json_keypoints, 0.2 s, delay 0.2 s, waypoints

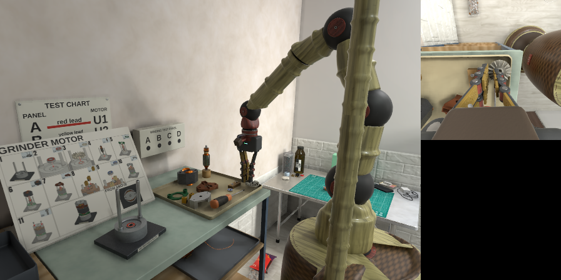R 423 -2 48, 0 0 -100, -98 -19 0, 11. Camera -244 781 440, 74 -64 -22, -65 -76 0
{"arm": {"points": [423.1, -2.5, 167.9, 438.0, 0.7, 47.9, 407.8, -5.0, 47.9]}}

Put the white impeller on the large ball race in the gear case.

{"arm": {"points": [423.6, -3.0, 183.1, 436.3, 0.2, 63.1, 409.5, -5.1, 63.2]}}
